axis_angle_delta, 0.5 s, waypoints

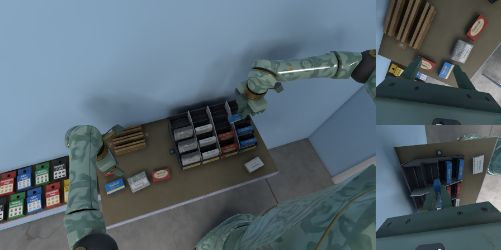R 451 -145 147, 2 8 -100, -99 10 -1, 13. L 543 324 88, -4 -15 -99, -100 -4 5, 78. Base. Camera 183 276 869, 40 -28 -87, -53 -85 3

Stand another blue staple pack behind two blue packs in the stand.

right position: 0.4 -2.8 -1.0; rotation: -0.47 0.15 -0.87 9.5; gripper: 1.0
left position: 3.1 3.5 -2.2; rotation: 0.45 -0.21 -0.87 18.4
base: 0.0 0.0 0.0
